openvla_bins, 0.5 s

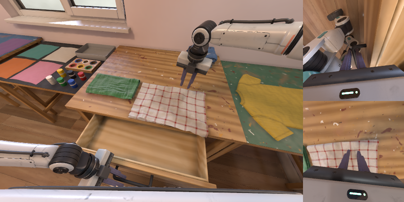R 180 -88 581, 3 51 86, 88 39 -26, 28. L -128 336 463, 43 68 59, 24 -72 65, 17. Base. Camera 1304, 0 -63 -77

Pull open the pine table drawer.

122 124 135 127 121 115 55 126 135 123 126 130 127 30 128 128 128
